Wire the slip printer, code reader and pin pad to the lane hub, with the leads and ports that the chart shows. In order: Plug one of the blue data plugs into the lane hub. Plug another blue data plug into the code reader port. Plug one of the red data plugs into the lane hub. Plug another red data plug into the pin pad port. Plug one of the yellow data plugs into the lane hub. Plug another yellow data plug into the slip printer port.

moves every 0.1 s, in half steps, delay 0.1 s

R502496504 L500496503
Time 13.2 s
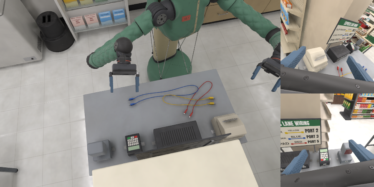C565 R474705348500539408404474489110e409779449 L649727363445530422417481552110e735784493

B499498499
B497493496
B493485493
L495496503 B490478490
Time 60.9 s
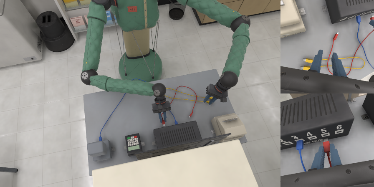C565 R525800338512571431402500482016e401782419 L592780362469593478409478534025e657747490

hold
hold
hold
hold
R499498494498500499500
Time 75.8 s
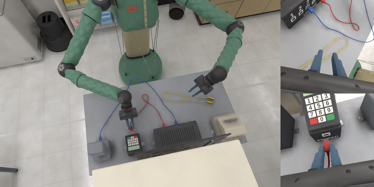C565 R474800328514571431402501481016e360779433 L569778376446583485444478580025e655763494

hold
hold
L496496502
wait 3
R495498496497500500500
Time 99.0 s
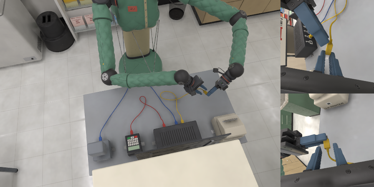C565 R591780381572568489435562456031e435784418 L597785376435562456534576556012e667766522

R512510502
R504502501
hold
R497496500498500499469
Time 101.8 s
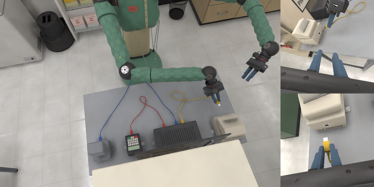C565 R613790366536577447407521468016e467767418 L655770395446560441474555579028e678746554

R524526465481520520500e590424520 L550488515509482508500
R512534463482518519500e582452529 L528490510506490505500
R504530470487512513500e568484531 L509492505
R500522482492506506500e549490522 L502494501500498500500
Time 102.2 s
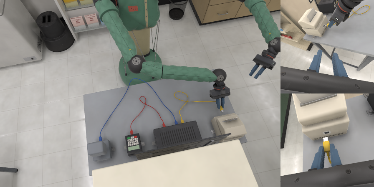C565 R619797358516572433402503480016e483753421 L665768398450561439462548579028e678743558

R496510492
R497498503499502502500
hold
L497496503
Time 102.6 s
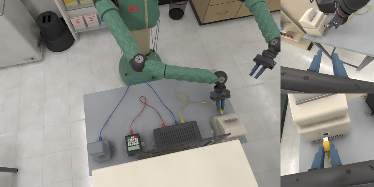C565 R619799356513571430402500482016e487750422 L665768398450561438461548579028e679742558

R497498500
hold
R497498495498500499500
R495500488497500497500
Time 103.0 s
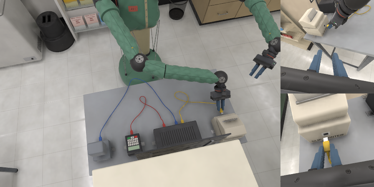C565 R619800356513571430402500482016e487750423 L665768398450561438461548579028e679742558

R496498486
R497496487
R500496487
R500496487
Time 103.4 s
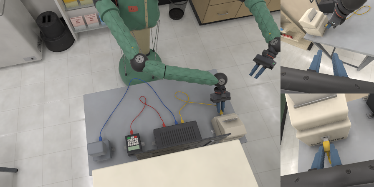C565 R619800352513570429402501482016e488750423 L665768398450561438461548579028e679742558

R500498487
R500498484
R500498484
R500498482
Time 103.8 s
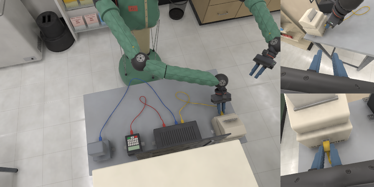C565 R619800351513570430402500482016e489750424 L665768398450561438461548579028e679743558

R500498487497500500500
hold
R498498493
R498498496
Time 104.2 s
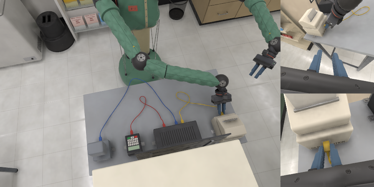C565 R619800350513570430402500482016e490750424 L665768398450561438461548579028e678743558

R496498499
R496498502
hold
hold
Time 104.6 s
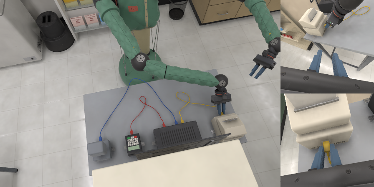C565 R619800350513569429402500482016e489750424 L665768398450561438461548579028e679743558

R496496502500500500511
hold
hold
R497496503
R496492507
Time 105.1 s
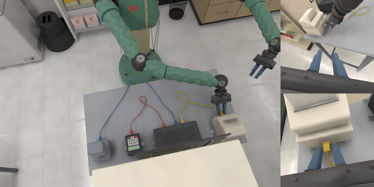C565 R619800350513569429402500482027e489750423 L665768398450561438461548579028e679742558

R496486515
R494472526
R490458541
R487448554
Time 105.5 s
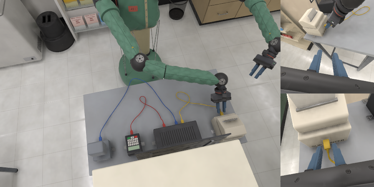C565 R619798353513569429402500482027e487749422 L665768398450561438461548579028e679742558

R488440565
R485438571
R486436574
R485440571
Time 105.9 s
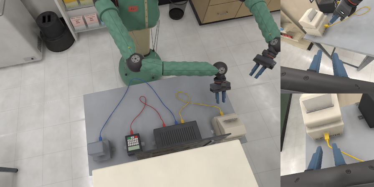C565 R616786366514569429402500482027e481744419 L665768398450561438461548579028e679742558

R487446562
R489456548
R492470532
R495484519
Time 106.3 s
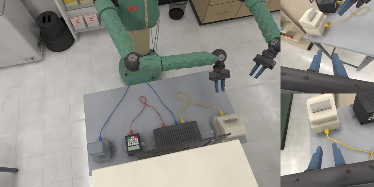C565 R614775379514569429402500482027e479739417 L665768398450561438461548579028e679742558

hold
R499496504
hold
hold
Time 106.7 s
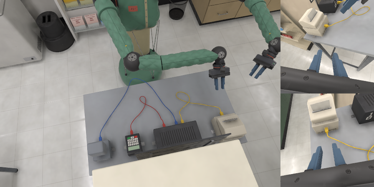C565 R613773381513569429402500482027e479739417 L665768398450561438461548579028e679742558

hold
hold
hold
hold
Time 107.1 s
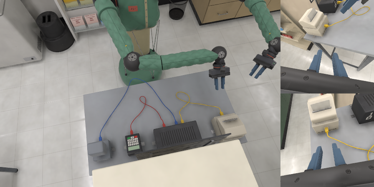C565 R613773381513569429402500482027e479738417 L665768398450561438461548579028e679742558

hold
hold
hold
hold
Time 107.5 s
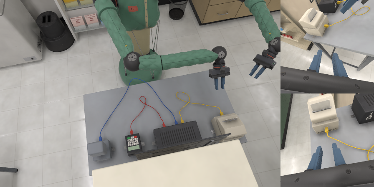C565 R613773381513569429402500482027e479738417 L665768398450561438461548579028e679742558

done
